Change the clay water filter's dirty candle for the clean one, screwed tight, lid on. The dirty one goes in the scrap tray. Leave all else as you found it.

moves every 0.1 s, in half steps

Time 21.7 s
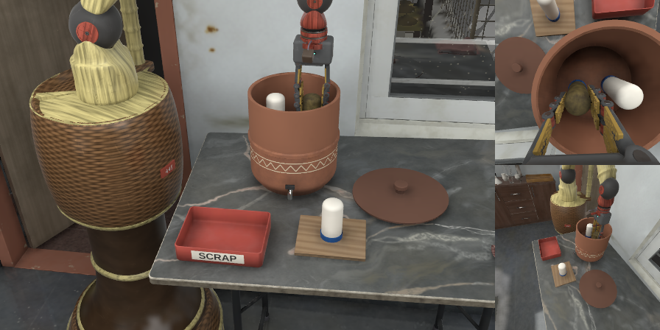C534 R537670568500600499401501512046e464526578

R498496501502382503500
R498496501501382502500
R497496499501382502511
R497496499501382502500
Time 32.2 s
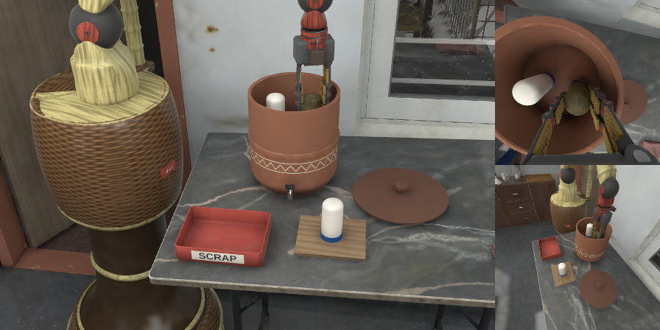C534 R537670568500600499599500511046e462527578

R496496501503380501500
R496496501503380501500
R496496501503382501500
R496496501501382502500
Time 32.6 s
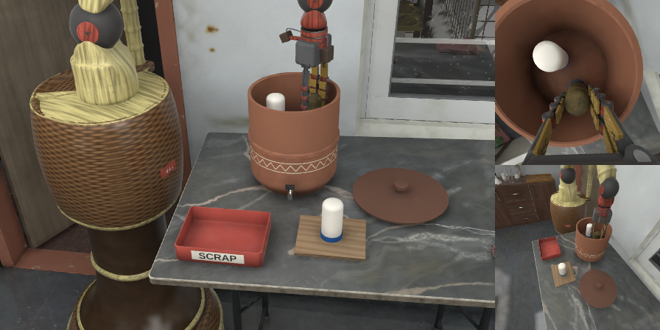C534 R537670568500600499550501587046e462527578

R496496501501382502500
R496496501503380501500
R496496501501380502500
R496496501502382503500
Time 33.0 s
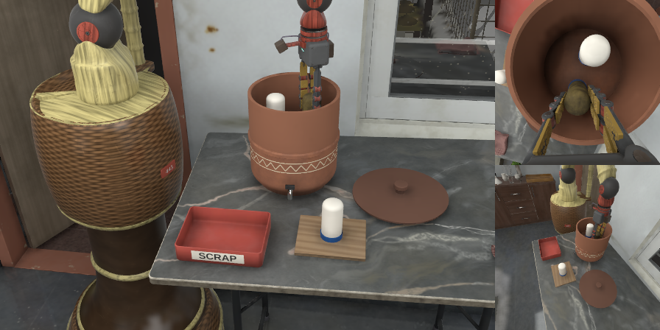C534 R537670568501600499469501595046e462527578

R496496501502382503500
R496496501504382502500
R494496499504382502500
R494496499504382502500
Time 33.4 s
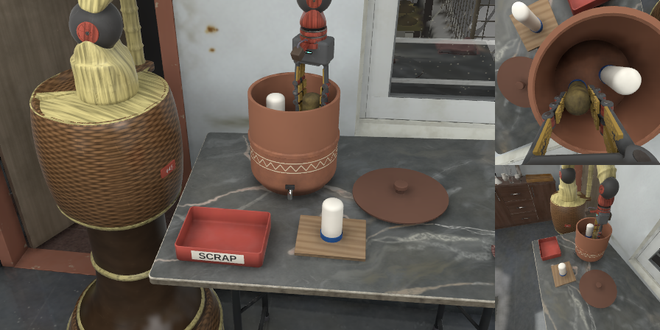C534 R537670568501600499413501550046e461527578

R494496499502382503500
R494496499502382503500
R496496501501382504500
R496496501501382504500
